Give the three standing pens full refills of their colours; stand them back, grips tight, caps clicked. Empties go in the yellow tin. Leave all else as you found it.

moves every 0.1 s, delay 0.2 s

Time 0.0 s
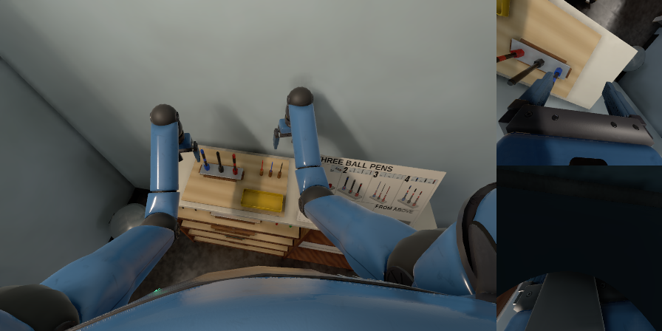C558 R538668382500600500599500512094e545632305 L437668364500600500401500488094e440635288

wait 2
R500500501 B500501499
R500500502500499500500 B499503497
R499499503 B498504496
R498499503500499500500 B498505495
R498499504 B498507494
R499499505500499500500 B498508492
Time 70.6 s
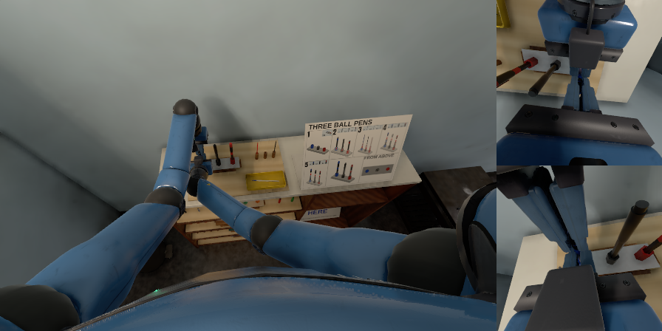C558 R447690384490550586599500512010e511634286 L448679381501600500401501517008e444625302

L500500501500554500500
L500500501501554500500
L500500501501554500500
L500500501501554500500
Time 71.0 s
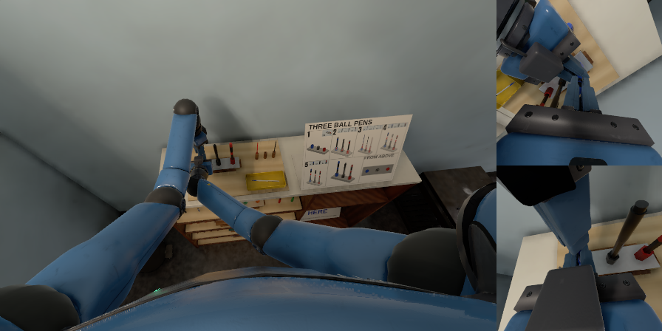C558 R448690384490550586599500512010e511634286 L448679381500600500445501583008e444625302

L500500500500553500500
L500500500500553500500
L500500500501553500500
L500500500501554500500
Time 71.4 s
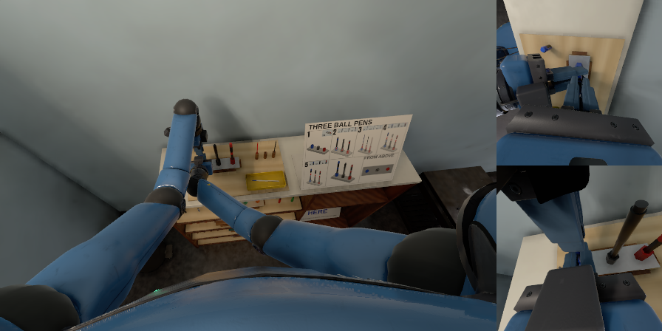C558 R447690384490550586599500512010e511634285 L447679381500600499523501597008e444625302

L500500500500554500500
L500500500500553500500
L500500500500550500510
L500499500500531500509
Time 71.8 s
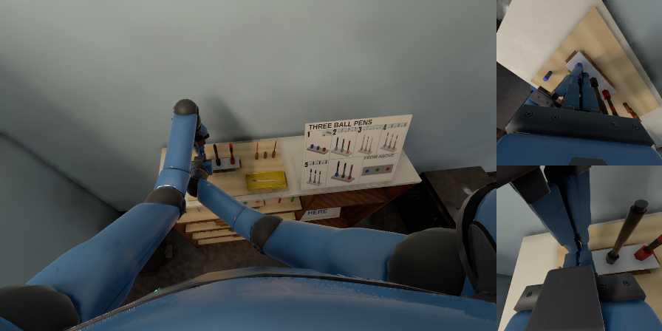C558 R447690384490550586599500512010e511634285 L448679381500600500586500550008e445625302

L500499500500511500500
hold
L500500500500496500500
L500500500500477500500
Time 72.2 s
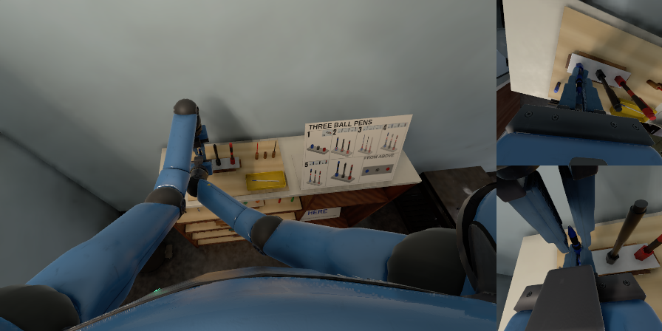C558 R448690384490550586599500512010e511634285 L448679381500600500597500524017e445625302

L500500500500456500500
L500500499500447500500
L500500499500446500500
L500500500500445500500
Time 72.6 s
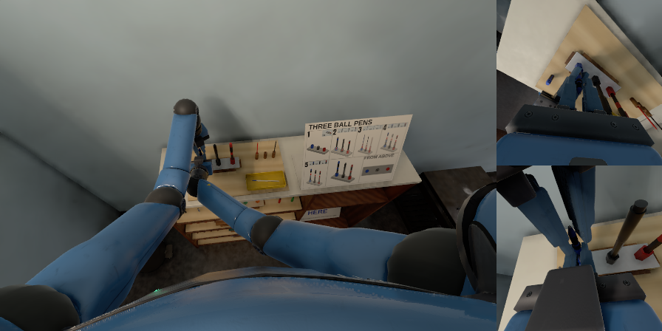C558 R448690384490550586599500512010e511634285 L447679381500600500570500571017e444625302

L500500500500445500500
L500499500500446500500
L500499500500446500500
L500500500500445500500
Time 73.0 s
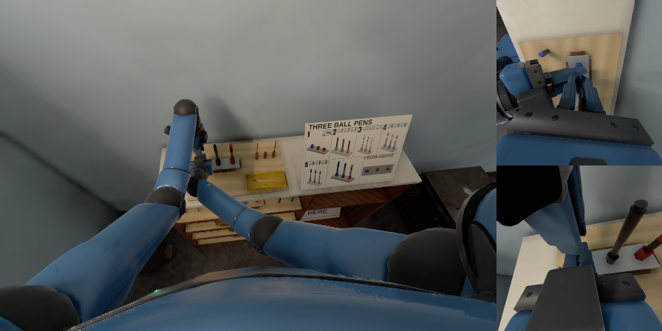C558 R448690384490550586599500512010e511634285 L447679381500600500495500600017e444625301

L500500500499449500500
L500500499499469500500
L500499500500489500500
hold
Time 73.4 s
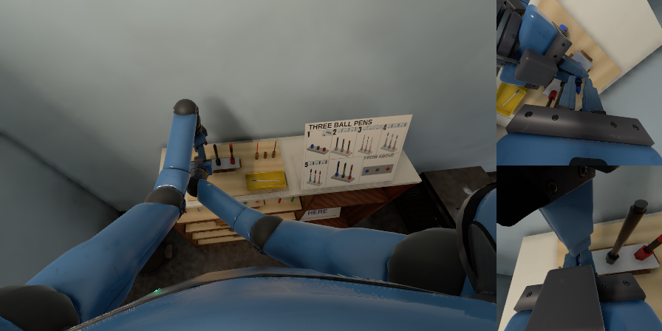C558 R448690384490550586599500512010e511634285 L447679381500600500433500574017e444625302

hold
R500500500500500500504 L500500500500500500494
hold
hold
hold
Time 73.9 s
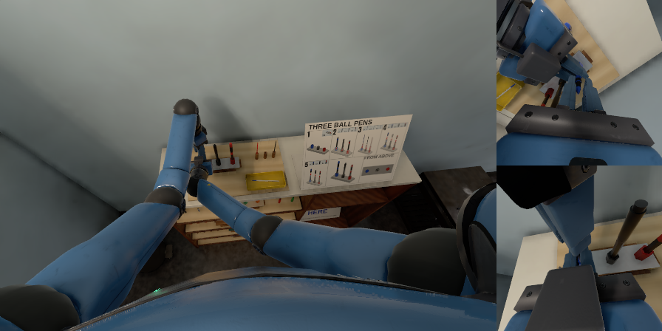C558 R448690384490550586599500512010e511634285 L447679381500600500432500573017e444625302

hold
L500500500500501500496
hold
L500500500500500500497
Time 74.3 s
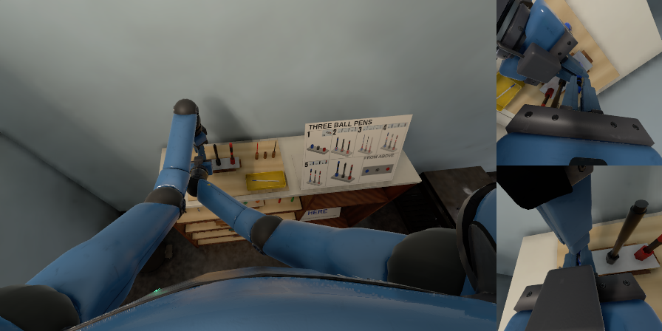C558 R447690384490550586599500512011e511634286 L448679381500600500432500573009e444625302

L500500500500503500500
L500500500500523500500
L499500500501543500500
L499500500501552500500
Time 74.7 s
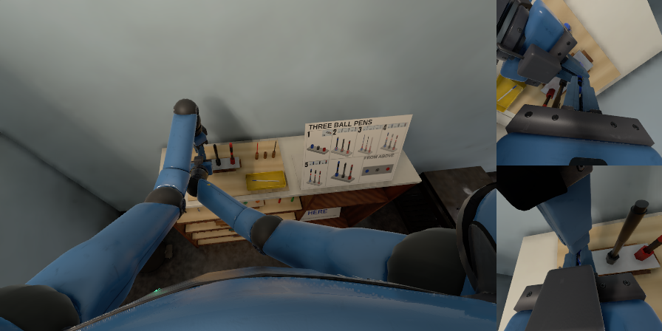C558 R447690384490550586599500512011e511634286 L448679381500600499444501583008e445625302

L499500500500554500500
L500500500500555500500
L500500500501555500500
L500500500501555500500
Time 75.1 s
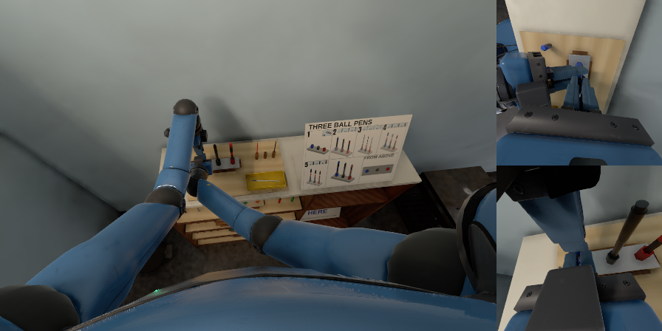C558 R447690384490550586599500512011e511634286 L448679381501600499521500598008e444625302

L499500500501555501500
L499500500500555501500
R500500500500500500516 L500501500500551500521
L500501500500532500500
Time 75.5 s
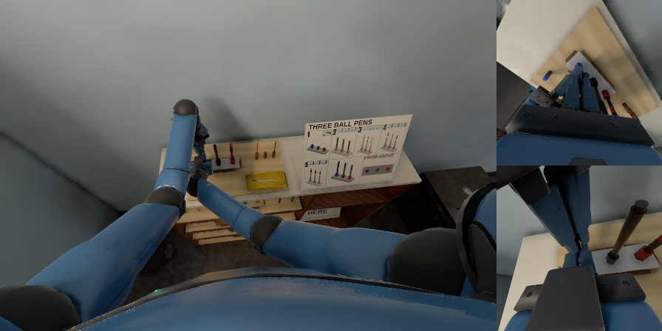C558 R447690384490550586599500511011e511634285 L447679381500600500586500551009e445625302

hold
hold
R500499500
hold
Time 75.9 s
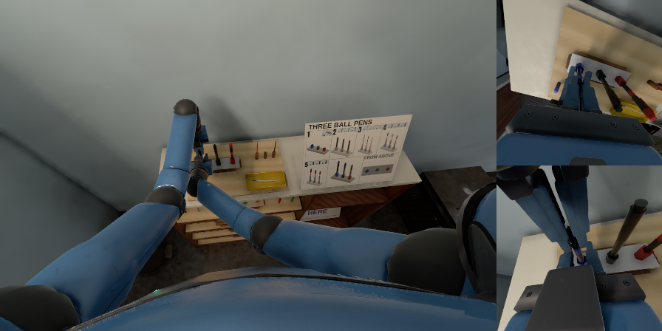C558 R448690384490550586599500511027e511634285 L447679381500600500597500525024e444625302

hold
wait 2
R502497490499500500500 L500488500500488500500
R505493481497500500496 L500478499500475500500
R514487476496500499500 L499473495500464500500
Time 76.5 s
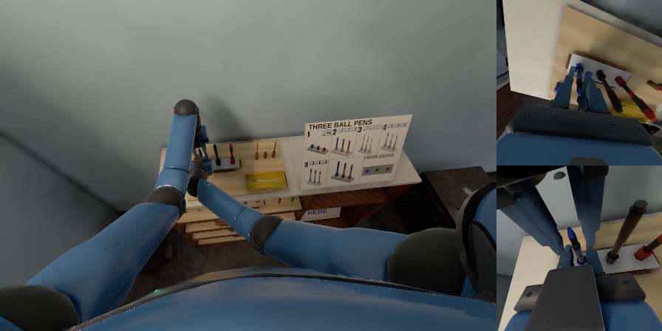C558 R448690384490550586599500512027e513635284 L447679381500600500596500527029e445625302

R522482478496500499500 L498475490500456500500
R531480486495500500500 L495484484500451500500
R536478495495500500500 L492495479500448500500
R534480500496500499500 L491502477499447500500
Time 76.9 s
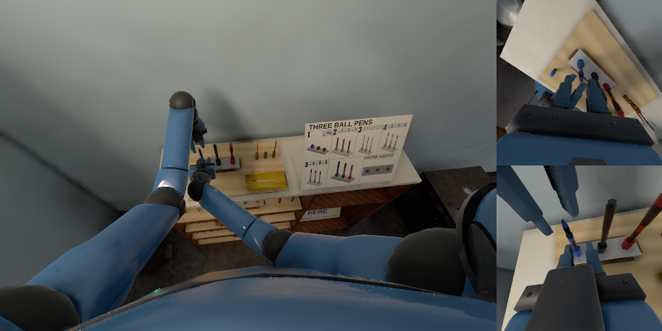C558 R455684374490555583599500512023e524642275 L447668378500600500565500576030e444627299

R529484501497501499500 L491504478499448500500
R522488501497501499500 L491506480500448500500
R515491500 L492509481500447500500
R507495500 L493516483499447500500
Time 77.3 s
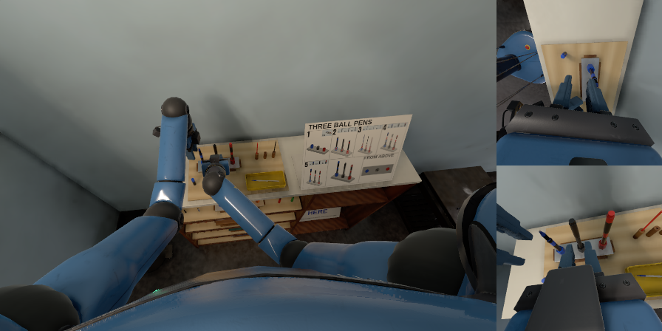C558 R469676373490560579599501512023e532645271 L443669369500600500492500600030e442633291

L494522485499448500500
R500500500 L495529488500448500500
L497533492500449500500
L498532494500453500500
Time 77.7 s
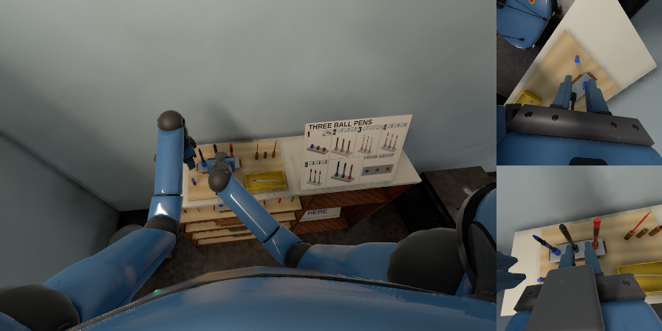C558 R471675374491561579599500512023e533645271 L440677362500600500423500564030e441638283

L498527495500459500500
L498520496500470500500
L499513496500480500500
L500506498500490500500
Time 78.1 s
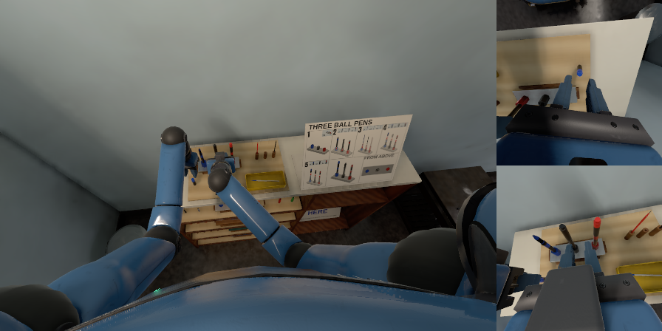C558 R471675373491561579599500512023e533645270 L439690359500600500400500502029e441640280

L500502500500497500500
hold
L500499500
L501500500
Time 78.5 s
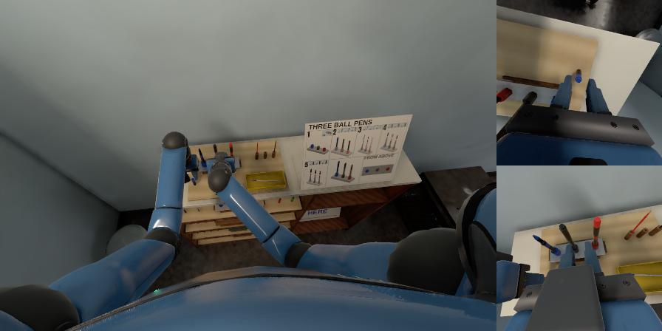C558 R471675373491561579599500511023e533645271 L438693359500600499401500489029e441640279

L501508499501500500500
L501516500
L500520500
L500521500
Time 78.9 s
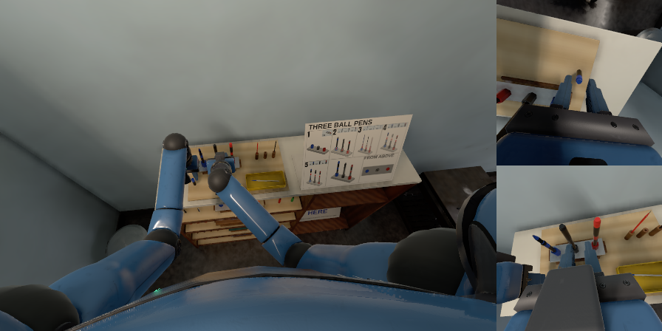C558 R471675373491561579599500511023e533645271 L439696359500600500401500489029e441640279

L500518500
L500513500
L500506500
hold
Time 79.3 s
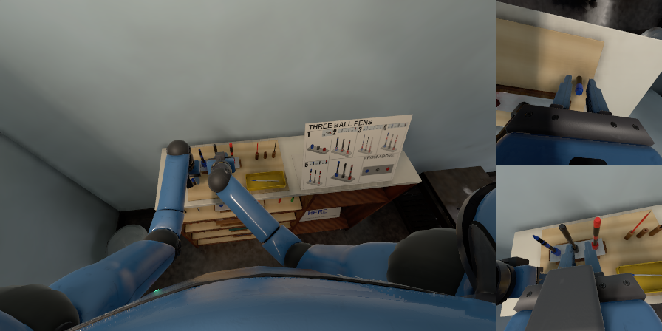C558 R471675373491561579599500511023e533645270 L439704359500600500401500489029e441640279

hold
L500500499500500500470
hold
hold
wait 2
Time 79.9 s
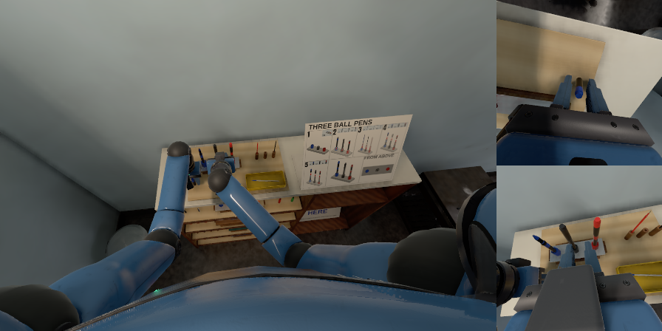C558 R471675373491561579599500511023e533645271 L439704358500600500401500489028e441640278

hold
hold
hold
L501488501
L501474502
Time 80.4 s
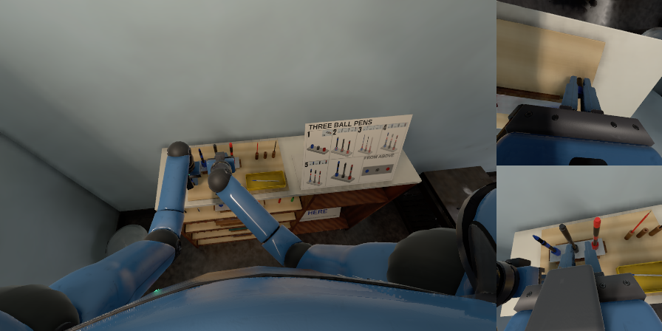C558 R471675373491561579599500511023e533645271 L439704358500600500401500489012e441640279

L501462503
L502455504
L502451504
L502449505500500500500
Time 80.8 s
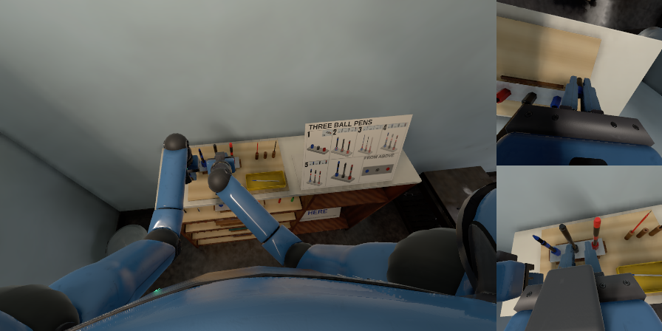C558 R471675373491561579599500511023e533645271 L439689360500600501401500489012e441640280

L504451512502500500500
L508456521503500500500
L512470530500500500500
L515484536497500500500
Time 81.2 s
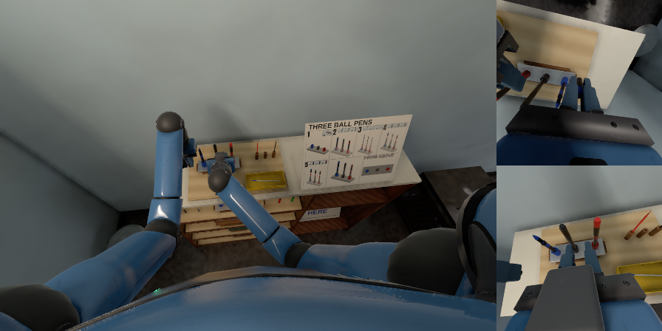C558 R471675373491561579599500511023e533645271 L441668365500600504401500489012e442636287

L514492534497500500500
L511497526
L507502515
L503505506
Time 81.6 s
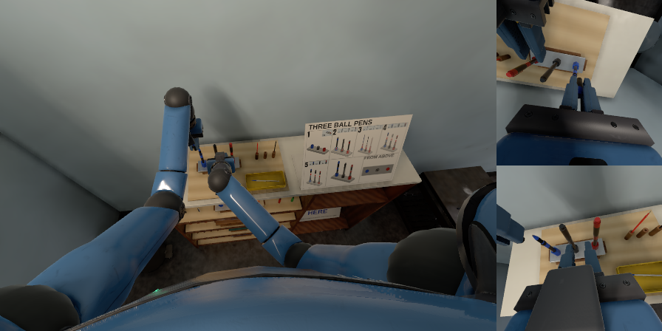C558 R471675373491561579599500511023e532645270 L447664379500600500401500489012e444625301

L500504501
R500499499
hold
hold
